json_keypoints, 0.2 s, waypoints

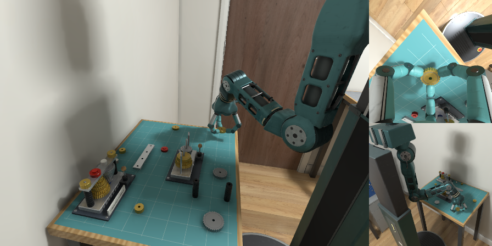R 272 -251 40, 0 -1 -100, -30 95 -1, 32, tips 0 -24 135, 21 12 136, -21 12 136. Base. Camera 287 497 461, 16 -87 -47, -98 -20 3
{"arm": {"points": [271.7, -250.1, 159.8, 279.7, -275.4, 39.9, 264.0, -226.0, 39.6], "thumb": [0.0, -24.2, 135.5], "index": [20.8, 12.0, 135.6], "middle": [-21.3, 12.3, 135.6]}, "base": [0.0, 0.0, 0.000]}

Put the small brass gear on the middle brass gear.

{"arm": {"points": [295.3, -203.1, 181.4, 301.6, -221.1, 61.5, 289.2, -186.3, 61.3], "thumb": [0.0, -17.4, 131.8], "index": [9.6, 5.5, 128.9], "middle": [-10.7, 6.1, 128.8]}}
